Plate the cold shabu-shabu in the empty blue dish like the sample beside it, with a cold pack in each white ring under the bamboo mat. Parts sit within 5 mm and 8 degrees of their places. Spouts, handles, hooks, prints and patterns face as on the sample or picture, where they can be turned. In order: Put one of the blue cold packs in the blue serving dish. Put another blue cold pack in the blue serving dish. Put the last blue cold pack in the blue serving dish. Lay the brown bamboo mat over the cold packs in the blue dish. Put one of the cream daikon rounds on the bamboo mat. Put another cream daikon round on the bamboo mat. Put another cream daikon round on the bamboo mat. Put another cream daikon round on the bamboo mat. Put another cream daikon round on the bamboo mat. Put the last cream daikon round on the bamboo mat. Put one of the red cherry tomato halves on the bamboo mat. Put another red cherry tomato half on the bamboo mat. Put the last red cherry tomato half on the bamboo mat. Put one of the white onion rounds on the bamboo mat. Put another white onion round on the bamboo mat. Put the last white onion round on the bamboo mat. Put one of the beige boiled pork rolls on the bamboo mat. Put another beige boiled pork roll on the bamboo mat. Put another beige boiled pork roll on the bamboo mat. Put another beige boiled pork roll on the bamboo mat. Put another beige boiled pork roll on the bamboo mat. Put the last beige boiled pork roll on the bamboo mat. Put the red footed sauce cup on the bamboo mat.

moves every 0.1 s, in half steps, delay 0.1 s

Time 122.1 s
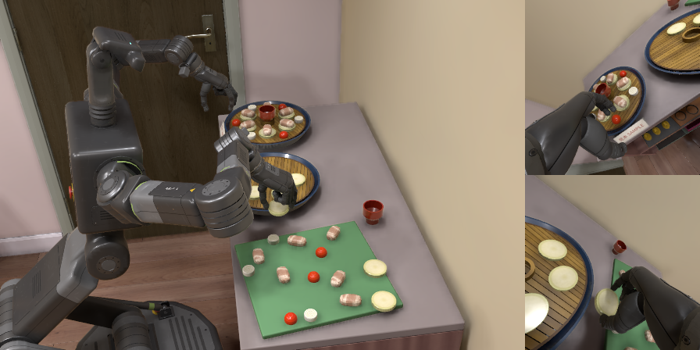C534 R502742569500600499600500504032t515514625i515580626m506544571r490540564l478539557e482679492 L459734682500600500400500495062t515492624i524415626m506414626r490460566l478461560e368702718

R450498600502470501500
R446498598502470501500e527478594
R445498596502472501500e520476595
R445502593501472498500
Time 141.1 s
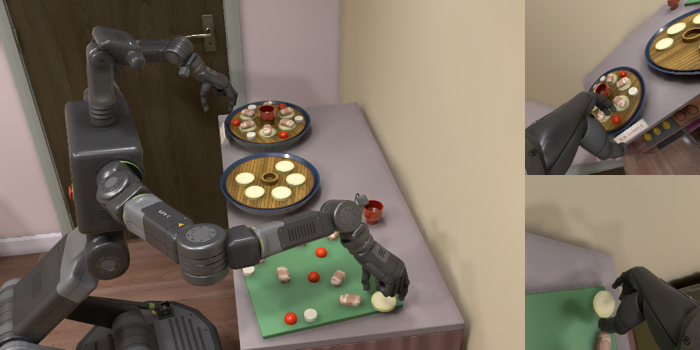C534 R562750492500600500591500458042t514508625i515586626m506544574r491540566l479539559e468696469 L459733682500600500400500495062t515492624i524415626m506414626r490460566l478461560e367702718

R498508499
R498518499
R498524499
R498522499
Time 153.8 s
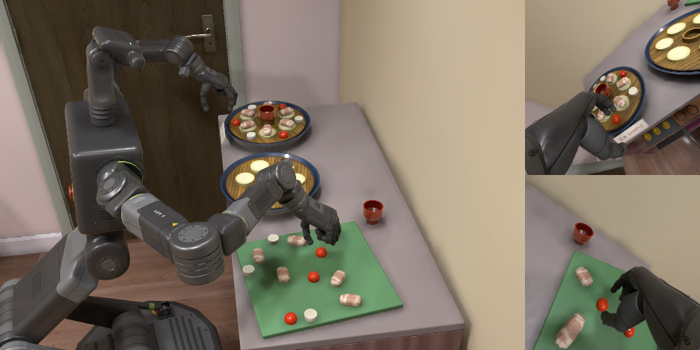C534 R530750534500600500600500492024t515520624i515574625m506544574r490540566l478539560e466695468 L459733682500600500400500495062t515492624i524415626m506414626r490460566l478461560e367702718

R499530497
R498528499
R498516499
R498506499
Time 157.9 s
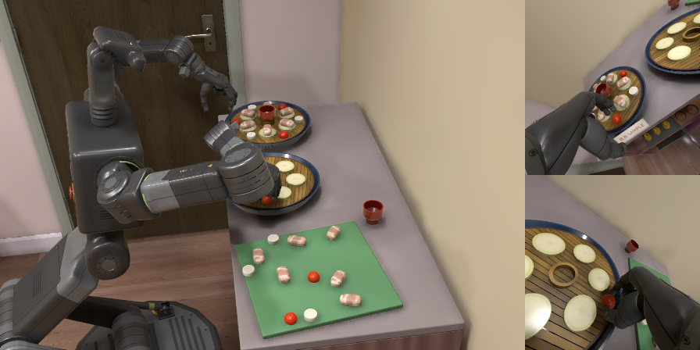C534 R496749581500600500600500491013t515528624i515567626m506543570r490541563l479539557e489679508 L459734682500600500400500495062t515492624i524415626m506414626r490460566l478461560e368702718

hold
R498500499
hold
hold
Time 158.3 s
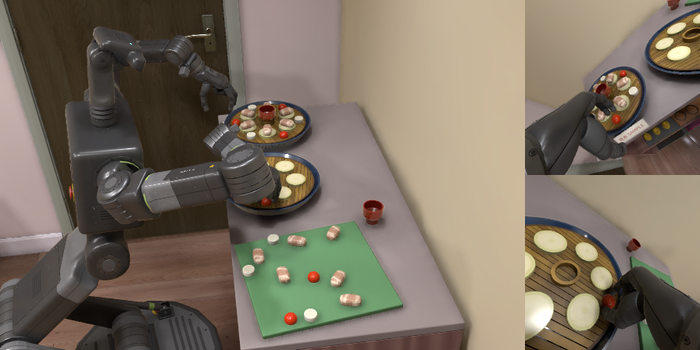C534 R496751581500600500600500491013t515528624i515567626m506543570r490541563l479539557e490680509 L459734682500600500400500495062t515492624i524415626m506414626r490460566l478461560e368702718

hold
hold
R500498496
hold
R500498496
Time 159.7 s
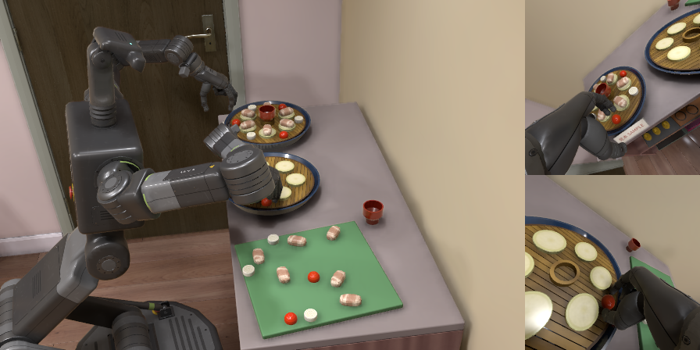C534 R496750581500600500600500491021t515522624i515572625m506543572r490541564l478539559e489680509 L459734682500600500400500495062t515492624i524415626m506414626r490460566l478461560e368702718

hold
hold
R500492496
R503478490
R512468472500498500500
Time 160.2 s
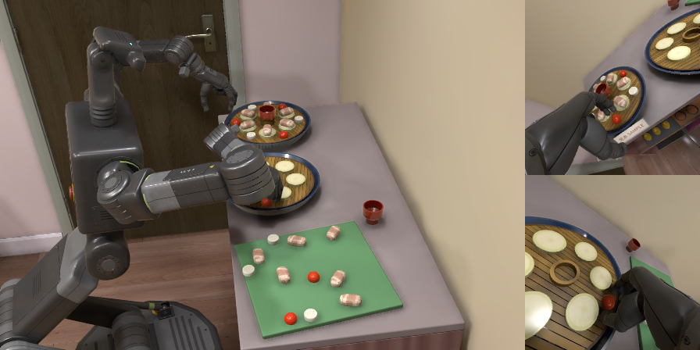C534 R496750580500600500600500491023t515520624i515574625m506543574r490541565l478539560e489679508 L459734682500600500400500495062t515492624i524415626m506414626r490460566l478461560e368702718

R527464446500496500500
R538470423500494500500
R543480410500494500500e447520391
R544490403500494500500
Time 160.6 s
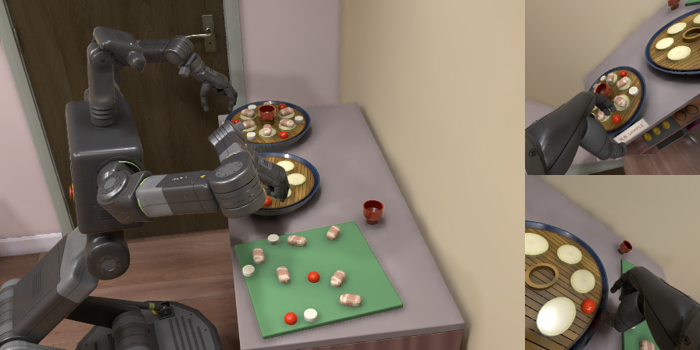C534 R503743569499600500600501495023t515520624i515574625m506543574r490541565l478539560e480681489 L459734682500600500400500495062t515492624i524415626m506414626r490460566l478461560e368702718

R544494403500492500500
R542498402500492500500
R540498402501492498500
R538500402500494500500
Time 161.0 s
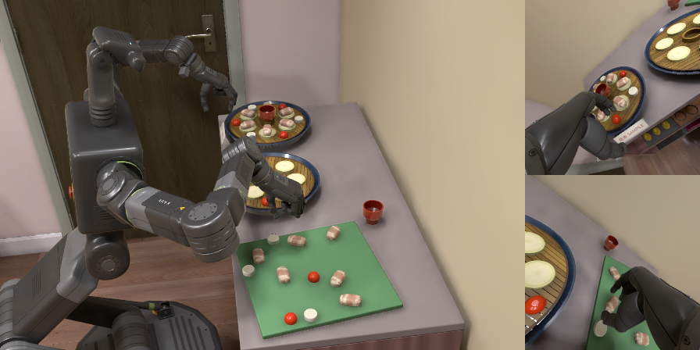C534 R512742548499600500600501500023t515520624i515574625m506543574r490541565l478539560e466692468 L459734682500600500400500495062t515492624i524415626m506414626r490460566l478461560e367702718

R536500402498494499500
R534502401498492499500
R531504402500492500500
R528510409500494500500
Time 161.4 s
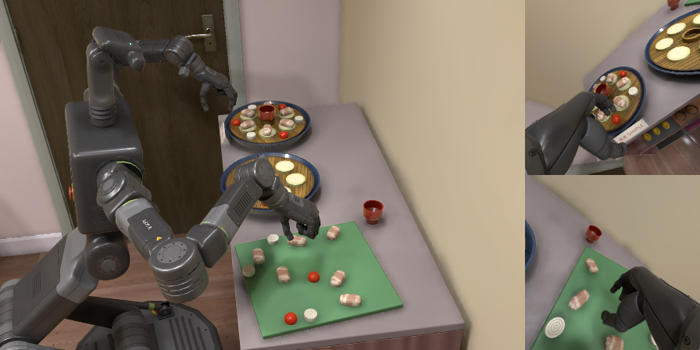C534 R520743527499600500600501505023t515520624i515574625m506543574r490541565l478539560e452703458 L459733682500600500400500495062t515492624i524415626m506414626r490460566l478461560e367702718

R523518422498496499500
R513524446498496499500
R508524470
R503516490
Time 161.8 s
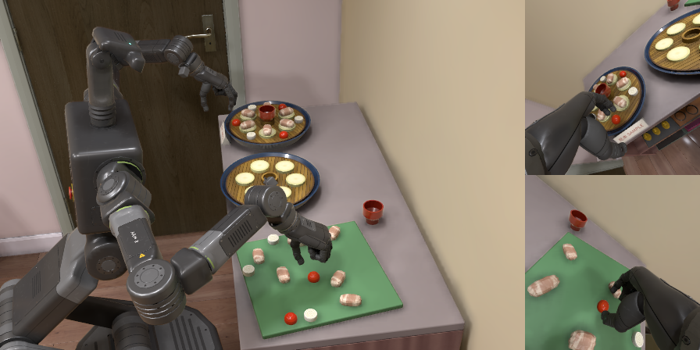C534 R524747513499600500600501509023t515520624i515574625m506543574r490541565l478539560e444708454 L459733681500600500400500495062t515492624i524415626m506414626r490460566l478461560e367702718

R501506498
hold
hold
hold
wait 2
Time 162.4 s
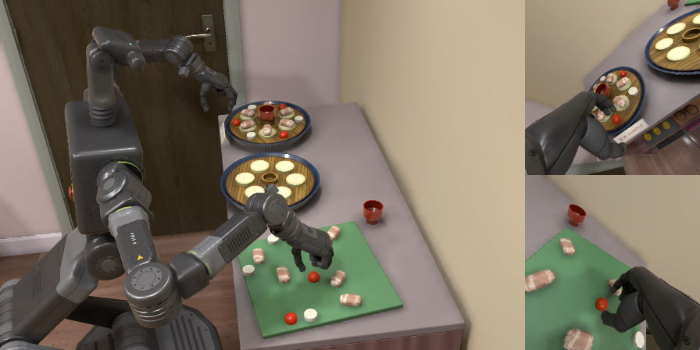C534 R524749512500600500600500509023t515520624i515574625m506543574r490541565l478539560e444708454 L459733682500600500400500495062t515492624i524415626m506414626r490460566l478461560e367702718

hold
R500498504
hold
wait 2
R500506500
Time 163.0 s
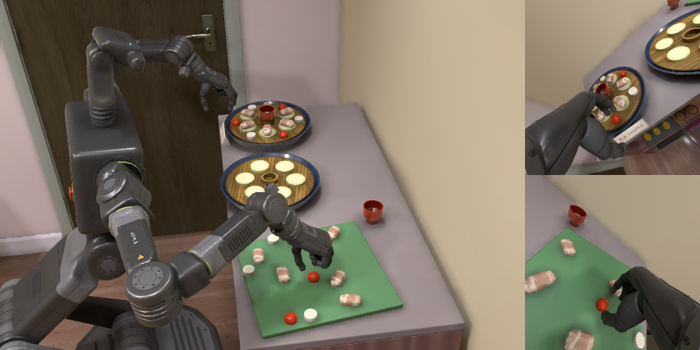C534 R524749513500600500600500509023t515520624i515574625m506543574r490541565l478539560e444708455 L459733682500600500400500495062t515492624i524415626m506414626r490460566l478461560e367702718

R500516500
R500526500
R498530499
R498524499
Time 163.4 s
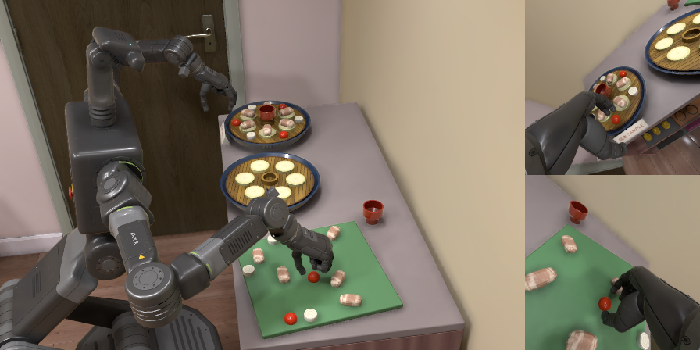C534 R524753513500600500600500509023t515520624i515574625m506543574r490541565l478539560e444708454 L459733682500600500400500495062t515492624i524415626m506414626r490460566l478461560e367702718

R499516502
R499506502
hold
R500500500
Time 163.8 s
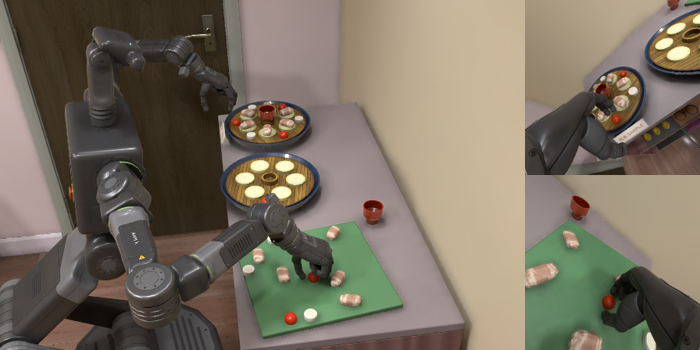C534 R524756513500600500600500509023t515520624i515573625m506543574r490541565l478539560e444708454 L459733682500600500400500495062t515492624i524415626m506414626r490460566l478461560e367702718

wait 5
Ri500501501
hold
hold
Rt501504501i500495500
R500502500i500493500
Rt500504500
Rt500505500
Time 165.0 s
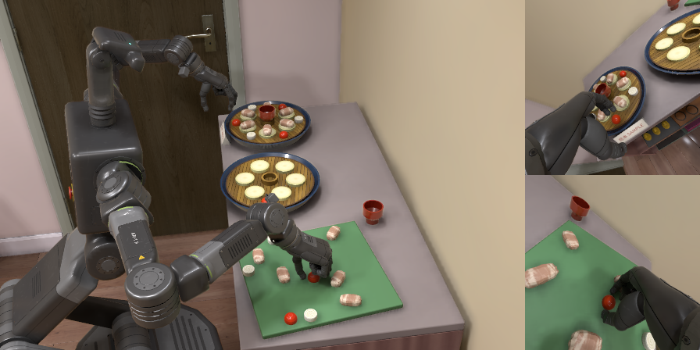C534 R524756513500600500600500509018t515523625i515570626m506543574r490541565l478539560e444708454 L459733682500600500400500495062t515492624i524415626m506414626r490460566l478461560e367702718

R498502499t500504499i500495499m500500499l501500499
Ri500495499m500500498r500500498l501500498
R498494499t500503500i500495499m500500497
R498480499r500500498l500500498
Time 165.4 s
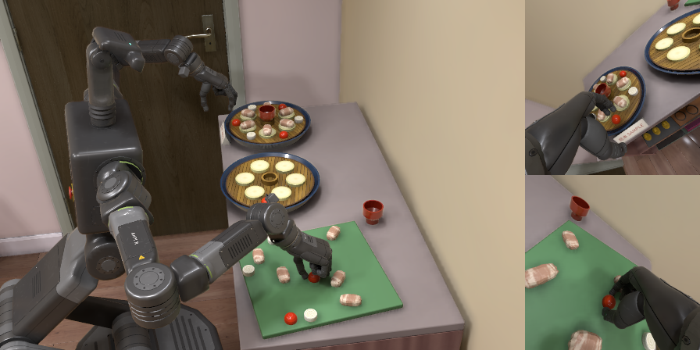C534 R524756513500600500600500509014t515526624i515567626m506543573r490541564l479539558e444708454 L459733682500600500400500495062t515492624i524415626m506414626r490460566l478461560e367702718

R500468500
R502468501t500504499i501496499m500500499r500500499
R502476501t500503499
R500488500
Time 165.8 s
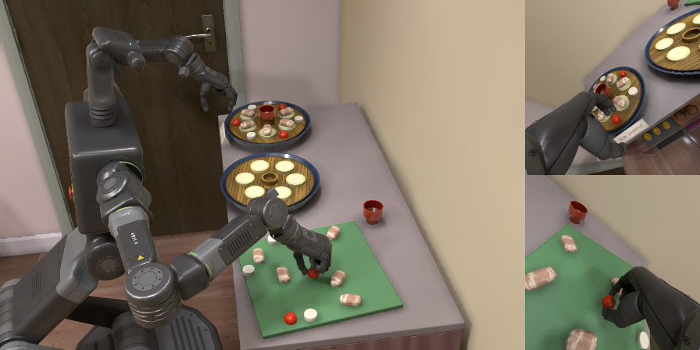C534 R524751513500600500600500509013t515526625i515566625m507543571r490541563l479539557e444708454 L459733682500600500400500495062t515492624i524415626m506414626r490460566l478461560e367702718

Ri500497500m500500501
hold
Rt500504499i500496499
Ri500496499
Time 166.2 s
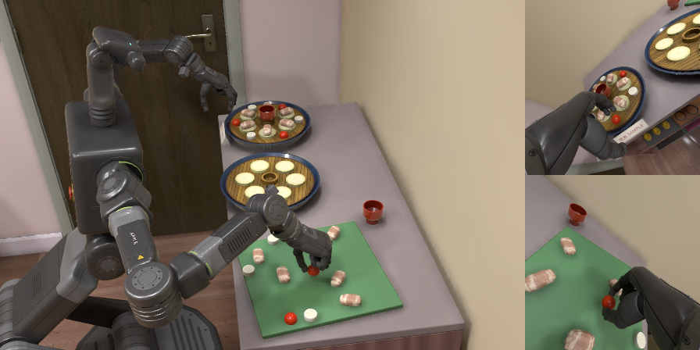C534 R524750513500600500600500509013t515526624i515566626m507543571r490541563l479539557e444708454 L459733682500600500400500495062t515492624i524415626m506414626r490460566l478461560e367702718

hold
Rt500503500i500497500r500500501
Rt500502500l500500501
R499496502m500500501
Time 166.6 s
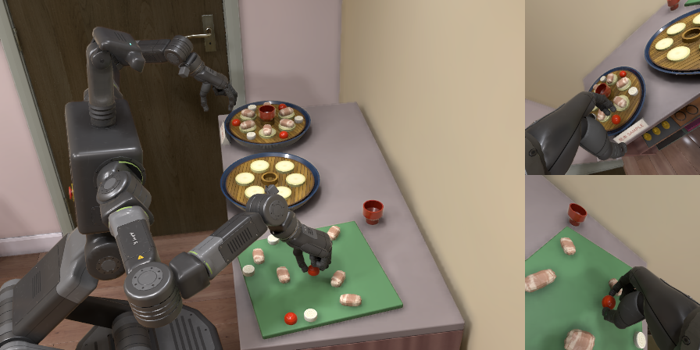C534 R524750513500600500600500509013t515527624i515566626m507543571r490541563l479539557e444708454 L459733682500600500400500495062t515492624i524415626m506414626r490460566l478461560e367702718

R496484509500498500500t500503499
R492472521500494500500r500500501
R482468549500488500500
R472470578500482500500t500503500
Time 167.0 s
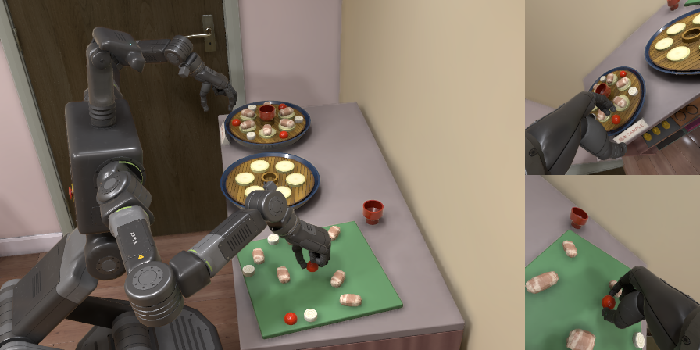C534 R523746515500600500599500511013t515526624i515566626m507543572r490540564l478539558e446706455 L459733681500600500400500495062t515492624i524415626m506414626r490460566l478461560e367702718

R465480597500480500500m500500501e539468520
R461490601500478500500l500500501e544462524 Le498496499
R459496605500476500500e547458530
R458498602500476500500e552456535
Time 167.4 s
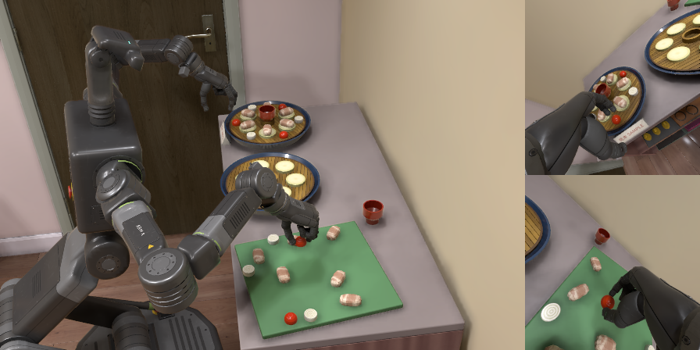C534 R515743536500600500596500526013t515526625i515566626m507543573r490540565l478539558e456699460 L459733682500600500400500495062t515492624i524415626m506414626r490460566l478461560e367702718

R458498602502476501500e556460544
R457496604502476501500e560460550
R458500602502478501500e562456560
R458498602500478500500
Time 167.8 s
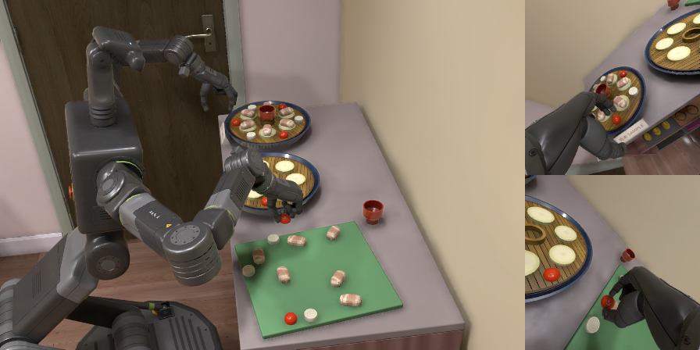C534 R506743557500600500590500543013t515526625i515566626m507543573r490541565l478539559e468690471 L459733682500600500400500495062t515492624i524415626m506414626r490460566l478461560e368702718

R456498601500476500500
R456500601502476501500
R456498601502476501500e552466589
R456498601502476501500e547466595
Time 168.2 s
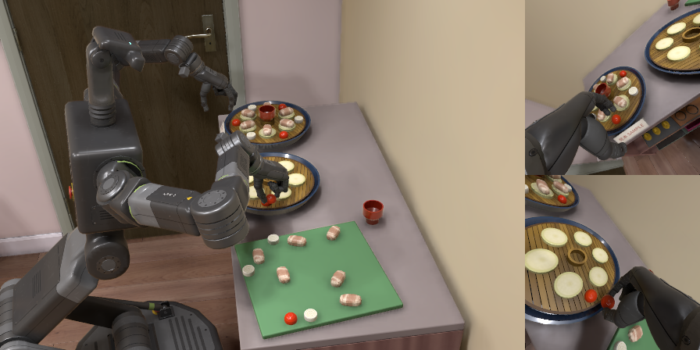C534 R499743576500600499583501556013t515526625i515566626m507543573r490541565l478539559e478684483 L459734682500600500400500495062t515492624i524415626m506414626r490460566l478461560e368702718

R454498600501476498500e542472599
R453498599503476499500e536480598
R454498598502478501500e530486600
R454504598502478501500e525490602
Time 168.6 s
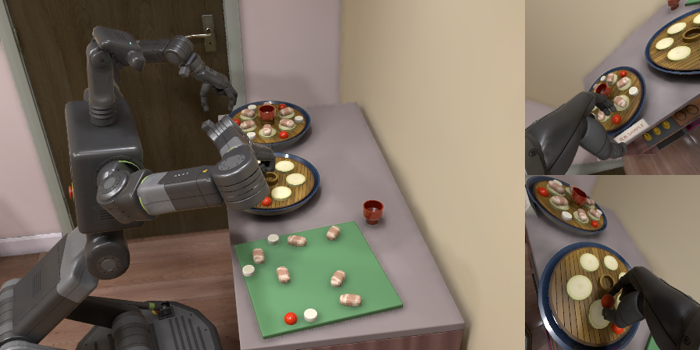C534 R489743598500600500572500569013t515526625i515566626m507543573r490541565l478539559e487677504 L459734682500600500400500495062t515492624i524415626m506414626r490460566l478461560e368702718

R457512590502478501500
R461520579500480500500
R472526555501486498500
R482530531503492499500
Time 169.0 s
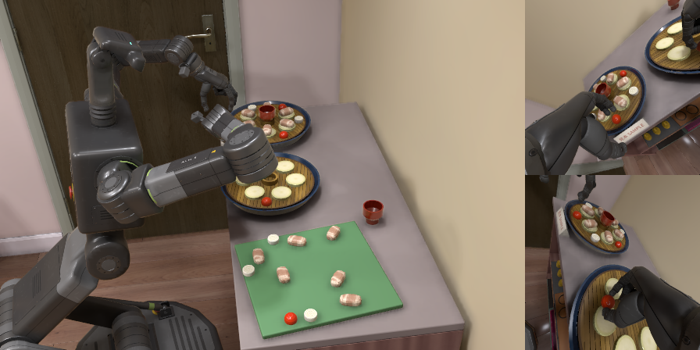C534 R479746619500600499559501581013t515526625i515566626m507543573r490541565l478539559e492678528 L459734682500600500400500495062t515492624i524415626m506414626r490460566l478461560e368702718

R492524512
R496514503
hold
hold
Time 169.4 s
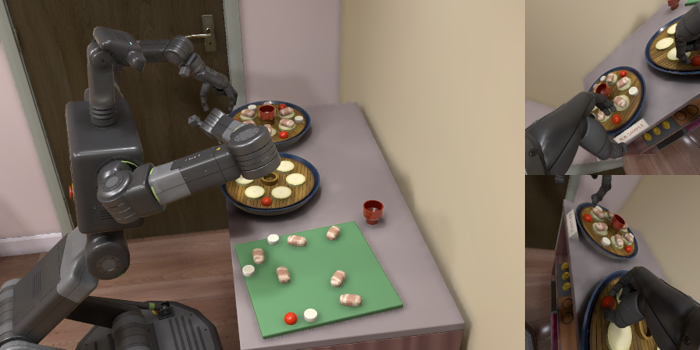C534 R478751622500600500558500582013t515526625i515565626m507543573r490541565l478539559e493680531 L459734682500600500400500495062t515492624i524415626m506414626r490460566l478461560e368702718

R499500497
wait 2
Rt500502499i500498499r500500501
Rt500499499i500502499m499500501
Rt500495500i500507500l501500501
Rt500494500i500508500
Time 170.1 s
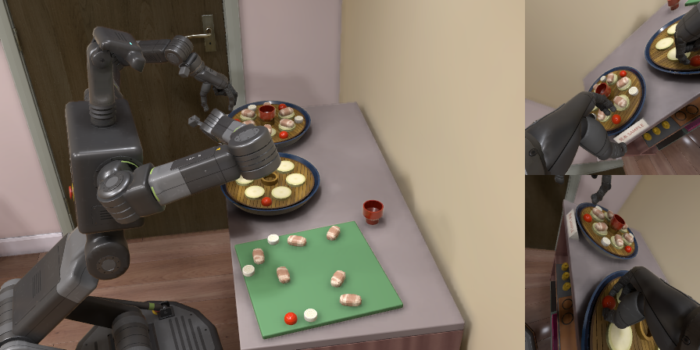C534 R478751622500600500558500582013t515526624i515566626m507543573r490540565l478539559e493680531 L459734682500600500400500495062t515492624i524415626m506414626r490460566l478461560e368702718

Ri500508500
Ri500507500
hold
hold
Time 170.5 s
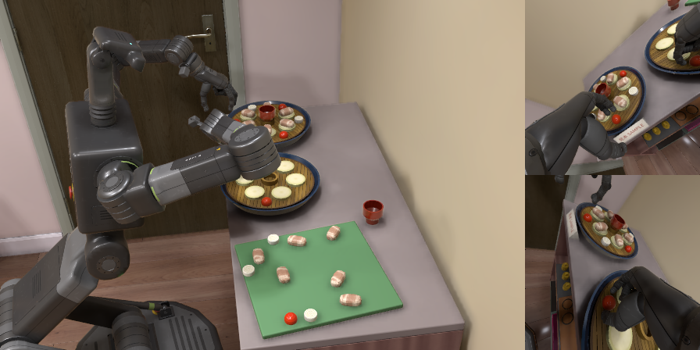C534 R478751622500600500558500582024t514520624i515575625m506543574r490541566l479539560e493680531 L459734682500600500400500495062t515492624i524415626m506414626r490460566l478461560e368702718

R500490496
R505476489500502500500
R517464470500510500500i500499500
R535462444500518500500i500498500e487478442
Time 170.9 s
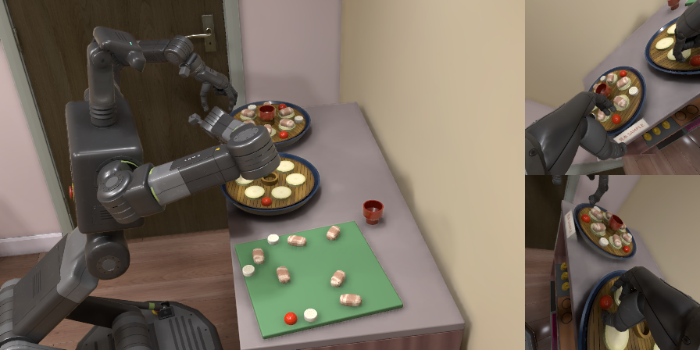C534 R479748621500600500559500581024t514520624i515576626m506543574r490541566l479539560e493679530 L459734682500600500400500495062t515492624i524415626m506414626r490460566l478461560e368702718

R548470421500526500500e484482420
R553480408500530500500e481492412
R554490402500532500500
R552496401500534500500
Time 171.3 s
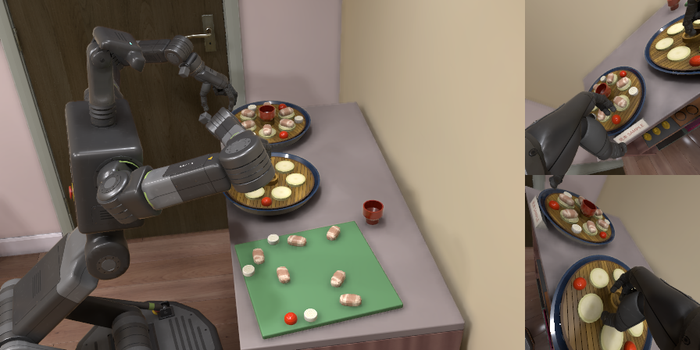C534 R489743605500600500573500568024t514520624i515575626m506543574r490541566l479539560e489676514 L459734682500600500400500495062t515492624i524415626m506414626r490460566l478461560e368702718

R547498401498534499500
R544498399498534499500
R540498397498532499500e461514418
R538498398500532500500e456516422
